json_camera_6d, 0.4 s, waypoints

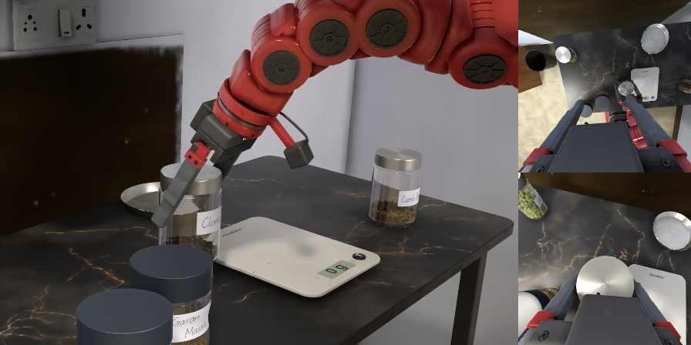R -92 40 951, -49 73 48, 48 -23 84, 73. L -173 -232 817, -5 95 30, 61 -21 76, 80. Camera 1180, 6 -95 -30
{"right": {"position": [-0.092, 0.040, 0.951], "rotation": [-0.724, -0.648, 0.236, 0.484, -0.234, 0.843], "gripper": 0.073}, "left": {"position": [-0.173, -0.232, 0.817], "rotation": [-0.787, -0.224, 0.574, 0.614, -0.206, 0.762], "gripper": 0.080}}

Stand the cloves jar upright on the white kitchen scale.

{"right": {"position": [-0.020, 0.012, 1.017], "rotation": [-0.667, -0.671, 0.324, 0.589, -0.208, 0.781], "gripper": 0.056}, "left": {"position": [-0.173, -0.233, 0.818], "rotation": [-0.787, -0.226, 0.574, 0.614, -0.205, 0.762], "gripper": 0.080}}
